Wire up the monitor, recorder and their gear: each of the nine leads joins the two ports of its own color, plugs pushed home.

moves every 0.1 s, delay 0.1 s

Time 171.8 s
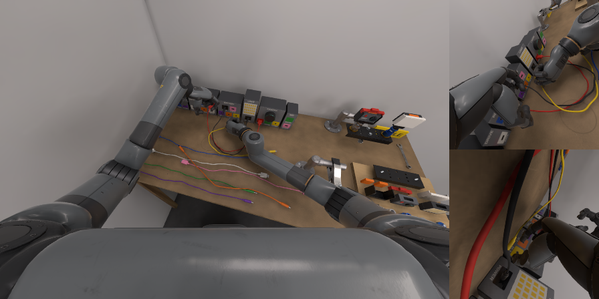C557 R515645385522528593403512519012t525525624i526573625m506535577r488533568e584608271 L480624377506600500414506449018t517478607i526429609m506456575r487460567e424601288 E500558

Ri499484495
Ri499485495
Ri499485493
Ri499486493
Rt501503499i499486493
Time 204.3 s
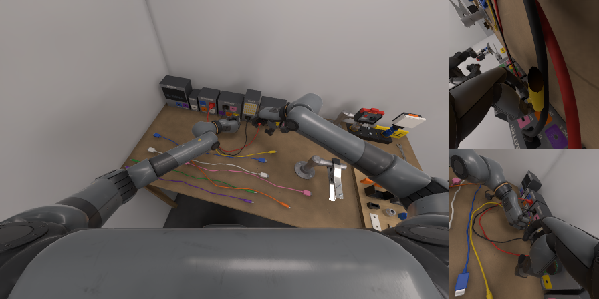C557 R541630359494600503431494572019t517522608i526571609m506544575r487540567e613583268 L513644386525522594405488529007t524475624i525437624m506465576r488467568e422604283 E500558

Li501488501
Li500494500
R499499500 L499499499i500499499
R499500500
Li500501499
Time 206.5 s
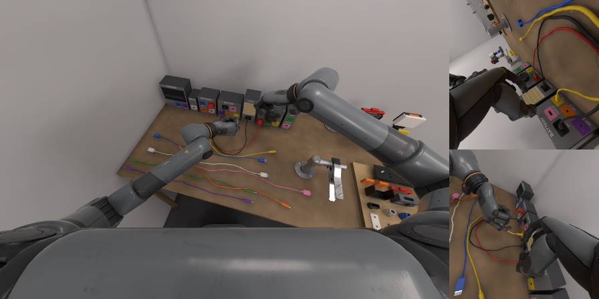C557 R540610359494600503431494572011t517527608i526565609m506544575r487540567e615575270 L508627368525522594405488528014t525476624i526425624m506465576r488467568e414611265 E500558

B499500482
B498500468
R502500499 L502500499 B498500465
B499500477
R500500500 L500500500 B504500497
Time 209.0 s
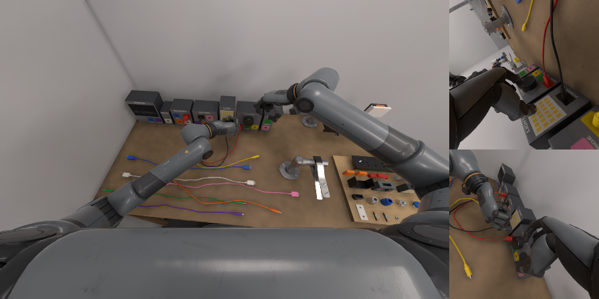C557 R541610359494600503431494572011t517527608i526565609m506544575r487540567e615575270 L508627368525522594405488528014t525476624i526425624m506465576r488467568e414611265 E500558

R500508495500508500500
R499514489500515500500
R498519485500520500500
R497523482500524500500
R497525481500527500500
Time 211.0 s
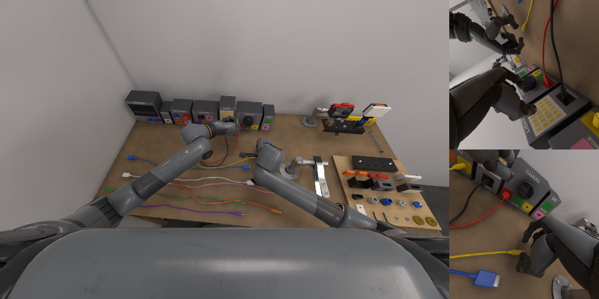C557 R539650338499600507528494596011t517527608i526565609m506544575r487540567e598607248 L508627368525522594405488528014t525476624i526425624m506465576r488467568e414611265 E500558

hold
hold
R499500500e502498503
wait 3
R500504499500499500500
R499508498
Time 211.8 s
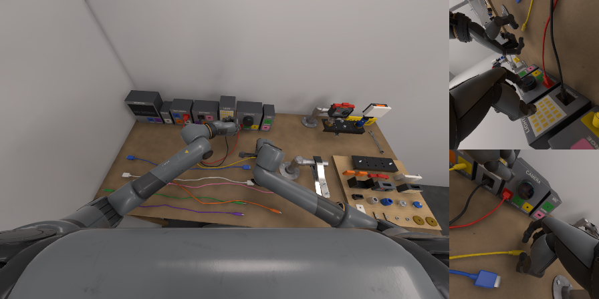C557 R538650338499600507528494596011t517527608i526565609m506544575r487540567e599606249 L508627368525522594405488528014t525476624i526425624m506465576r488467568e414611265 E500558

R500510498500499500500
R500510499
hold
hold
R500500500
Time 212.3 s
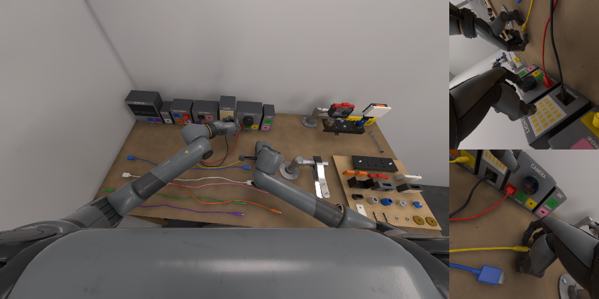C557 R538655337499600507527494596011t517527608i526565609m506544575r487540567e599607248 L508627368525522594405488528014t525476624i526425624m506465576r488467568e414611265 E500558

hold
hold
R500502500
R500504500
R500500500
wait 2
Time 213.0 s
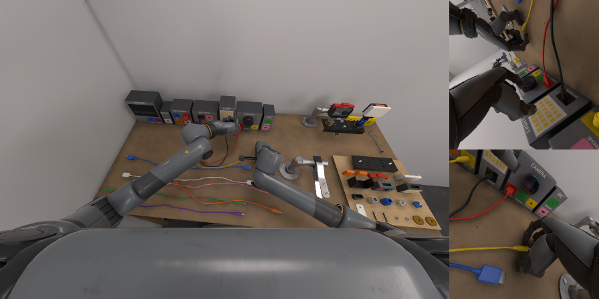C557 R538655337499600507527494596011t517527607i526565609m506544575r487540567e599607248 L508627368525522594405488528014t525476624i526425624m506465576r488467568e414611265 E500558

hold
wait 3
Rt500505500i500496500
hold
Ri500495500
Ri500495500
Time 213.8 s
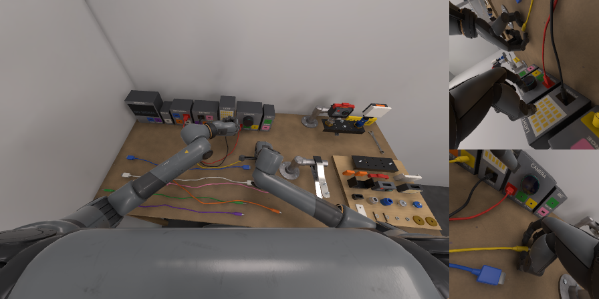C557 R538655337499600507527494596005t517531607i525562609m506544575r487540567e599607248 L508627368525522594405488528014t525476624i526425624m506465576r488467568e414611265 E500558

Ri500495500
Rt500501500i500495500
Rt500503500i500495500
Rt500501500i500501500
R499501500t500501499i500499499m500500499r500500499
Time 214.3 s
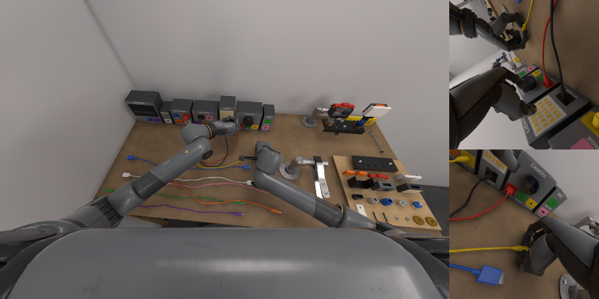C557 R538655337499600507527494596000t517533608i525556609m506544575r487540567e599607248 L508627368525522594405488528014t525476624i526425624m506465576r488467568e414611265 E500558

Rt501503498i500497498m500500497r500500497
R500502500t501502499
Rt500501500i500497499m500500497r500500497
R500502499m500500497r500500497
Rt500502500m500500497
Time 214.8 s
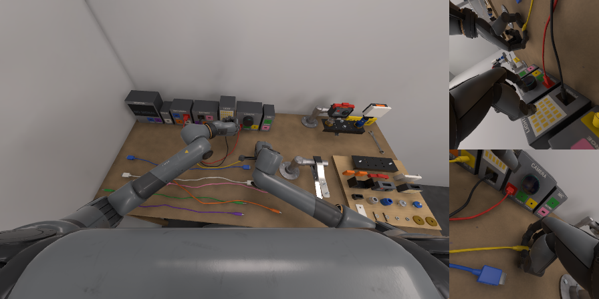C557 R538655337499600507527494596000t517533607i525556608m506544571r487540563e598607248 L508627368525522594405488528014t525476624i526425624m506465576r488467568e414611265 E500558

Rr500501498
Ri500497499m500500498r500501498
Rt501503499m500500498
Ri500496498m500500498r500501498
Rm500501498
Rt501506498i499493497 Le495496505
Rt501510496i499490494r500500499 L499500501e488489511
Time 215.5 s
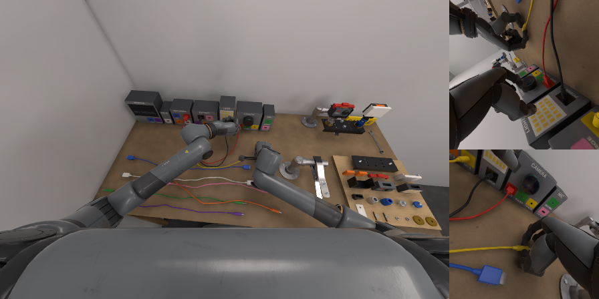C557 R538655337499600507527494596000t517534607i525555608m506544566r487542559e598607248 L508627368525522594405488528014t525476624i526425624m506465576r488467568e414611265 E500558

Rm500500498 L498500502500499500500e486485514
Rt502510496i499489494r500500498 Le487485514
Rm500500498r500501498 Le489487513
L500500501e491489511
L500499501e493490510
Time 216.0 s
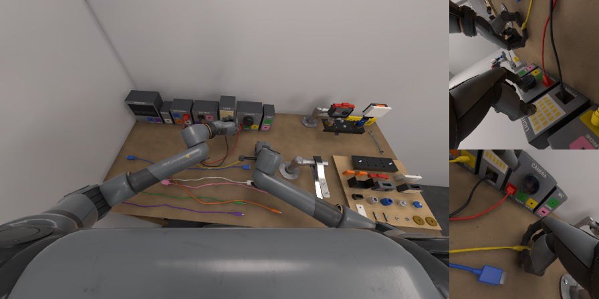C557 R538655337499600507527494596000t517535606i525555609m506545564r486543557e598607248 L508627368525522594405488529014t525476624i526425624m506465576r488467568e407604271 E500558

L499499501501499500500e494490508
Le496491508
L500499501500500499500e496492507
R500501500 L501499500e497494506
R500494500 L501499496e498498501
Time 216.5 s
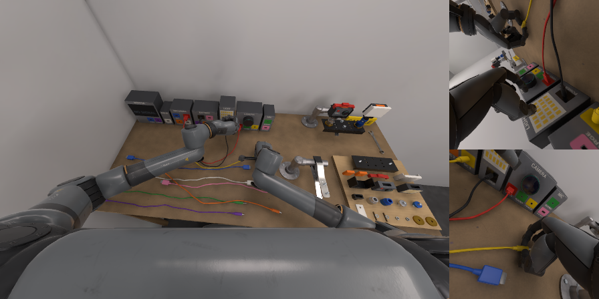C557 R538655337499600507527494596000t517535606i525555609m506545564r486543556e598607248 L508627368525522594405488528014t525476624i526425624m506465576r488467568e405599276 E500558

R501485500500499500500 L503498489500499499500e498501495
R502471502500494500500 L506497478499498499500e498505489
R503463504500487500500 L509497468498497498500e498509483
R505469507500479500500 L511497459498497498500
R507481509500473500500 L513496454498496498500
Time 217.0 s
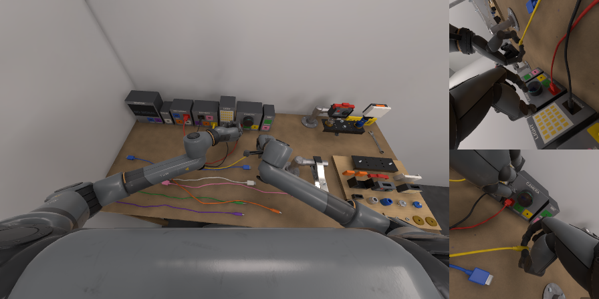C557 R539643339498600507513494599000t516535607i525554609m506545564r486543556e603603250 L511626357523524594404491525014t525476624i526425624m506465576r488467568e403601272 E500558

R508488510500470501500 L518496454498495497500
R508489511500470501500 L524498457497495497500
R509492511499470500500 L533502467497495497500
R509494512499470500500 L540506479497494497500
R510497514500470501500 L544510492497494497500
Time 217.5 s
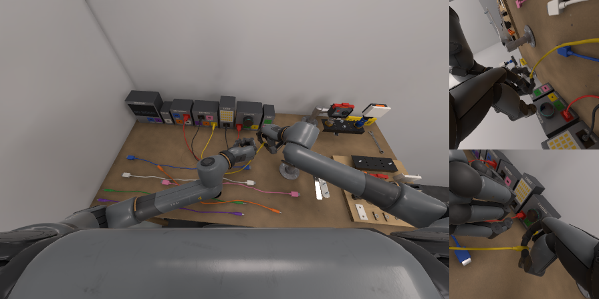C557 R543637344496600504458495591000t516535607i525554609m506545564r486543556e617584254 L524625335515527595401497516014t525476624i526425624m506465576r488467568e410611260 E500558

R511499515500470501500 L544512502497496497500
R510500513500474501500 L536510506498497498500
R508499511500480501500 L527507507499498498500
R504500506500487501500 L515504505499499499500
R501500502500494500500t503510496i499489492 L506502502
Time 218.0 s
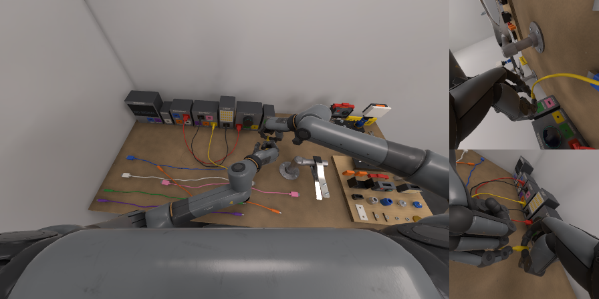C557 R547636351493600502421494562000t516535607i525554609m506545564r486543556e620568264 L543630336509531595400501509014t525476624i526425624m506465576r488467568e433619258 E500558

hold
hold
R500500500
hold
hold
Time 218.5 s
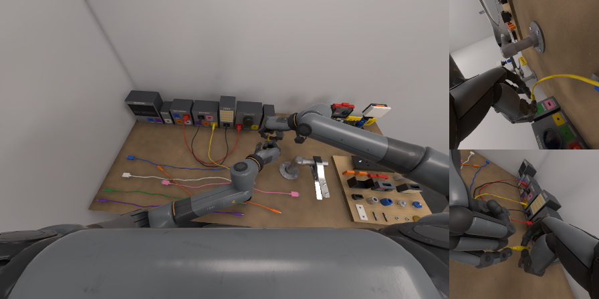C557 R548636351494600501420494559000t517535607i525554609m506545564r486543556e620567266 L544630337509531595400501509014t525476624i526425624m506465576r488467568e435619258 E500558

hold
L503501502502501499500
L506504504504502499500
L508506508504503499500
L508506512504503499500
L505504510
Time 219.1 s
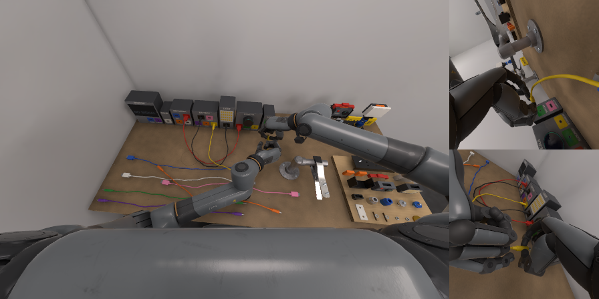C557 R548636351494600501420494559000t517535607i525554609m506545564r486543556e620567266 L546631338512527596401502512014t525476624i526425624m506465576r488467568e437620258 E500558

hold
L500500501
hold
hold
L500501501
